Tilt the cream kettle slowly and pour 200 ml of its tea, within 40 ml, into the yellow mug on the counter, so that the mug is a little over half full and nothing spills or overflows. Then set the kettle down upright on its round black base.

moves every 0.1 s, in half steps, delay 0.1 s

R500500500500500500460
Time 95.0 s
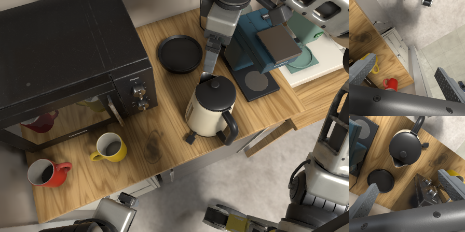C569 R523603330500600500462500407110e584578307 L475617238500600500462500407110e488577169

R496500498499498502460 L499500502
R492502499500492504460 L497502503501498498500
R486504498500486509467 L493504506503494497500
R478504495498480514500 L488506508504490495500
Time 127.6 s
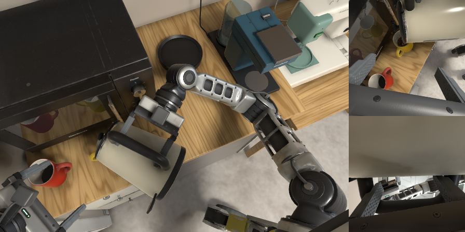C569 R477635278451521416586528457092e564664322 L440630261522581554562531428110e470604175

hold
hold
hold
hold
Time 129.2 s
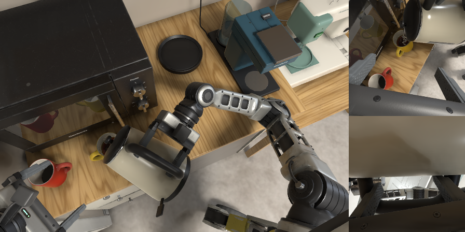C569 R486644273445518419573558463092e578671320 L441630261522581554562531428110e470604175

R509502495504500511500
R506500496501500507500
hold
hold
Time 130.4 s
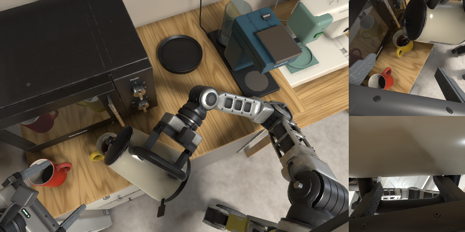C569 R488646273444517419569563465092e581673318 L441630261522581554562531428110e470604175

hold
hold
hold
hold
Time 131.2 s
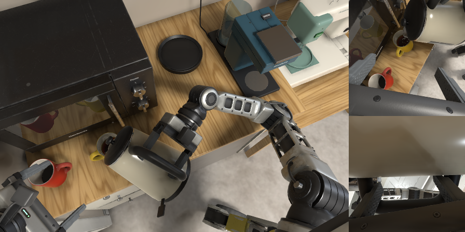C569 R488646273444517419569563465092e581673318 L441630261522581554562531428110e470604175

hold
hold
hold
hold
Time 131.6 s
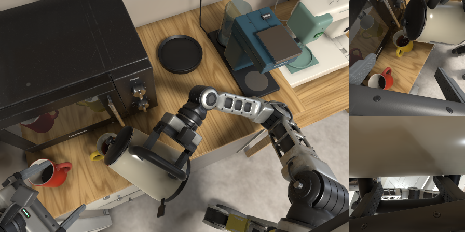C569 R488646273444517419569563465092e581673318 L441630261522581554562531428110e470604175

hold
hold
hold
hold
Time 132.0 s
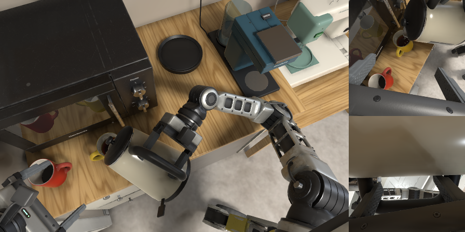C569 R488646273444517419569563465092e581673318 L441630261522581554562531428110e470604175

hold
hold
hold
hold
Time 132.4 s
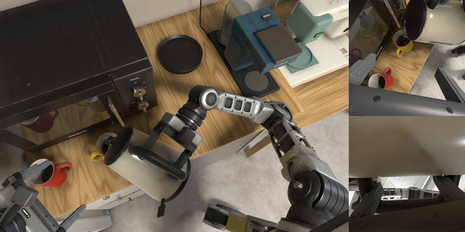C569 R488646273444517419569563465092e581673318 L441630261522581554562531428110e470604175

hold
hold
hold
hold
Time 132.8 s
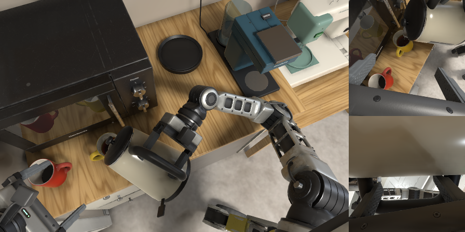C569 R488646273444517419569563465092e581673318 L441630261522581554562531428110e470604175

hold
hold
hold
hold
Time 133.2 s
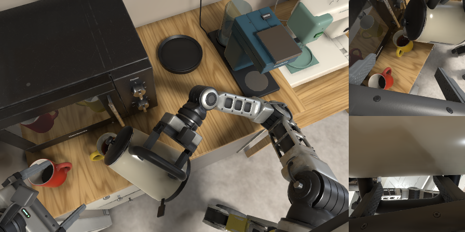C569 R488646273444517419569563465092e581673318 L441630261522581554562531428110e470604175

hold
hold
hold
hold
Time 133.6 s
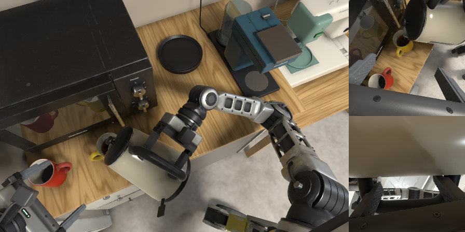C569 R488646273444517419569563465092e581673318 L441630261522581554562531428110e470604175

hold
hold
hold
hold
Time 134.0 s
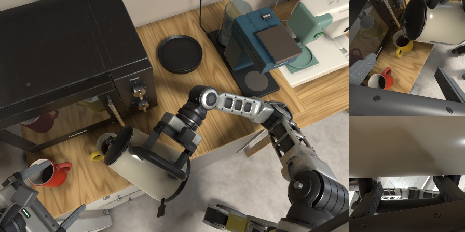C569 R488646273444517419569563465092e581673318 L441630261522581554562531428110e470604175

hold
hold
hold
hold
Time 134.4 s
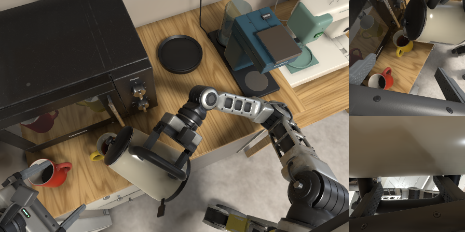C569 R488646273444517419569563465092e581673318 L441630261522581554562531428110e470604175

hold
hold
hold
hold
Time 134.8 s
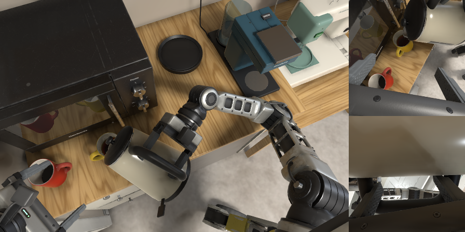C569 R488646273444517419569563465092e581673318 L441630261522581554562531428110e470604175

hold
hold
hold
hold
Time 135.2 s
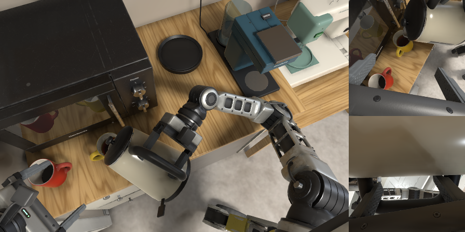C569 R488646273444517419569563465092e581673318 L441630261522581554562531428110e470604175

hold
hold
hold
hold
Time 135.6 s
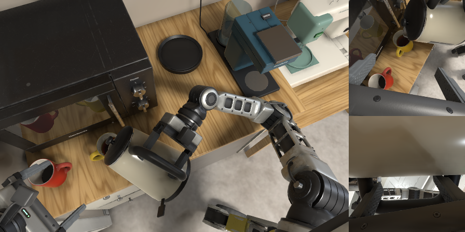C569 R488646273444517419569563465092e581673318 L441630261522581554562531428110e470604175

hold
hold
hold
hold
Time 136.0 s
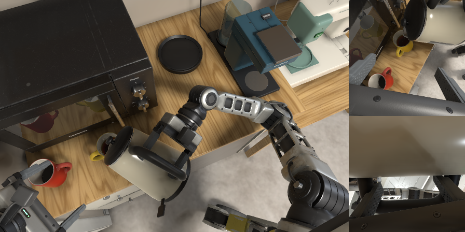C569 R488646273444517419569563465092e581673318 L441630261522581554562531428110e470604175

hold
hold
hold
hold
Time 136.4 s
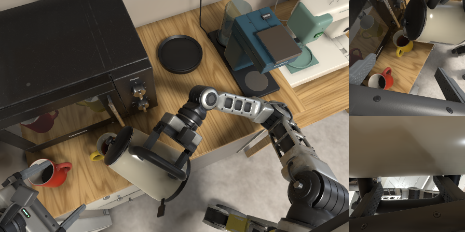C569 R488646273444517419569563465092e581673318 L441630261522581554562531428110e470604175

hold
hold
R505490502502502505500
R511484505504502511500
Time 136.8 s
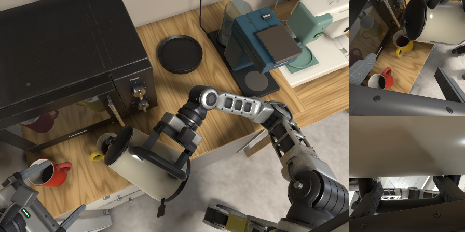C569 R488646273444517419569563465092e581673318 L440630261522581554562531428110e470604175

R516478509506504516500e522496501
R519474515507506519500
R526468521512510523500
R530464525514512528500
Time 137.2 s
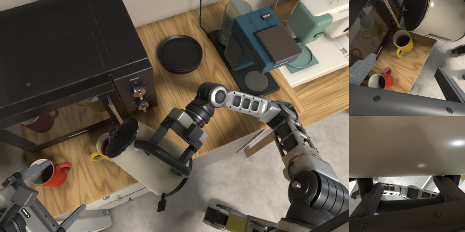C569 R492642276439515423560573467092e585672318 L440630261522581554562531428110e470604175

R531460527515512531500
R532458530517514530500
R531456534517518530500
R532458536517520530500
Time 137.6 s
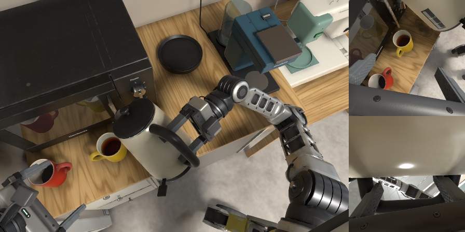C569 R499634282428511432540587472092e593674315 L440631261522581554562531428110e470604175

R531460538520520529500
R528460539521520527500
R527460541520522524500
R527460541520524524500
